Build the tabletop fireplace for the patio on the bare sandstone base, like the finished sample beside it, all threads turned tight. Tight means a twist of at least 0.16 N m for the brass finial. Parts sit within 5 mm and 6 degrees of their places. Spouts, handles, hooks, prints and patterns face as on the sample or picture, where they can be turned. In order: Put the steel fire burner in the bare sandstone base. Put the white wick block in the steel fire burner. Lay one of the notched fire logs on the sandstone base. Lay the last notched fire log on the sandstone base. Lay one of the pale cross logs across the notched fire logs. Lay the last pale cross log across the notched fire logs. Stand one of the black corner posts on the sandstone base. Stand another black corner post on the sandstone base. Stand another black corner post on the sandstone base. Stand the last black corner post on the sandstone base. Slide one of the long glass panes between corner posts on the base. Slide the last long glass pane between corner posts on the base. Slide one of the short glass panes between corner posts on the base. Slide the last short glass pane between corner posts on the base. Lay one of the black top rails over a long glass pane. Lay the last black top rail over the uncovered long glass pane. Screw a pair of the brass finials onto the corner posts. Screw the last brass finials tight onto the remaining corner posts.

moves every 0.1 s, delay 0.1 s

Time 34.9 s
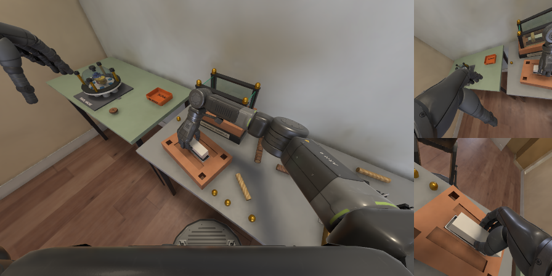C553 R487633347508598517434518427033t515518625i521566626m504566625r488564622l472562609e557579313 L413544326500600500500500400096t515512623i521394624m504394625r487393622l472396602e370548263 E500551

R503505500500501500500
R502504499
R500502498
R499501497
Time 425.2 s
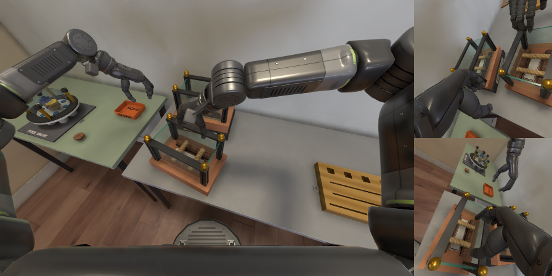C553 R495589329500600500425499566077t515501625i521593625m504593626r487593622l473592608e592527306 L435589373500600499410499457046t515484624i521423626m504423625r488422622l472421609e389549294 E500551

R547493485500514499500e537493477
R547492485500514500500e536495474
R543493486500513500500e533497474
R538494488499511499500
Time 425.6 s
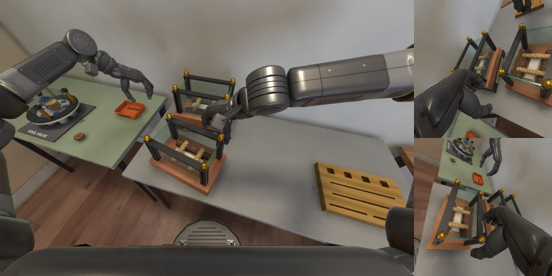C553 R512586324500600501437499578077t515501625i521593625m504593626r487593622l473592608e604525299 L435589374500600499410499457046t515484624i521423626m504423625r488422622l472421609e389549294 E500551

R530495490499509499500
R523496493500507500500
R514497495500504500500
hold
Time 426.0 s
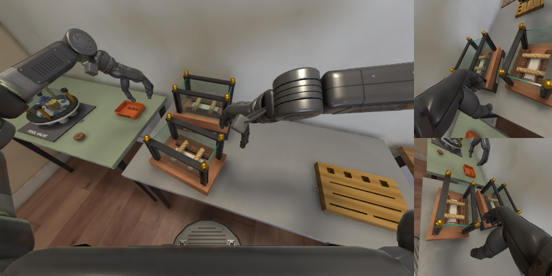C553 R524585321500600500448500585077t515501625i521593625m504593626r487593622l473592608e615525289 L435589374500600499410499457046t515484624i521423626m504423625r488422622l472421609e389549294 E500551

hold
hold
hold
hold
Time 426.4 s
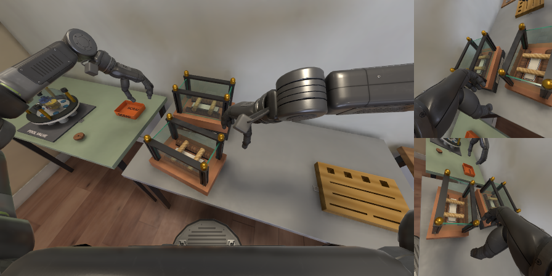C553 R524584321500600500448500585077t515501625i521593625m504593626r487593622l473592608e615525289 L435589374500600499410499457046t515484624i521423626m504423625r488422622l472421609e389549294 E500551

R500500499
hold
hold
hold
hold
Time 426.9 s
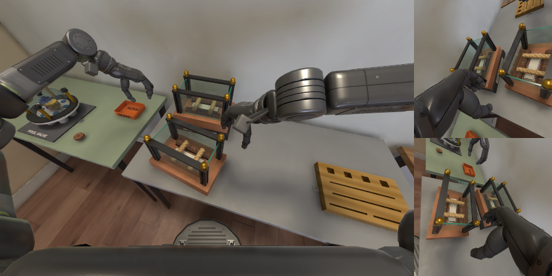C553 R524585321500600500448500585077t515501625i521593625m504593626r487593622l473592608e615525289 L435589374500600499410499457046t515484624i521423626m504423625r488422622l472421609e389549294 E500551

hold
hold
hold
hold
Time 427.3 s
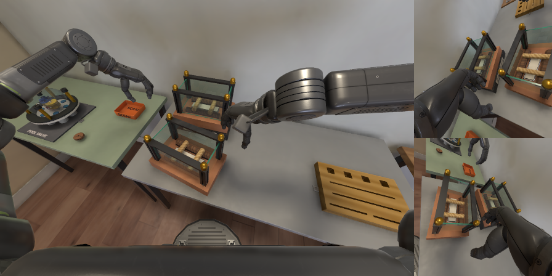C553 R524585321500600500448500585077t515501625i521593625m504593626r487593622l473592608e615525289 L435589374500600499410499457046t515484624i521423626m504423625r488422622l472421609e389549294 E500551

hold
hold
hold
hold
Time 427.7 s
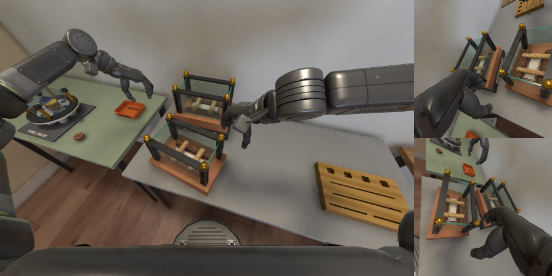C553 R524585321500600500448500585077t515501625i521593625m504593626r487593622l473592608e615525289 L435589374500600499410499457046t515484624i521423626m504423625r488422622l472421609e389549294 E500551

done
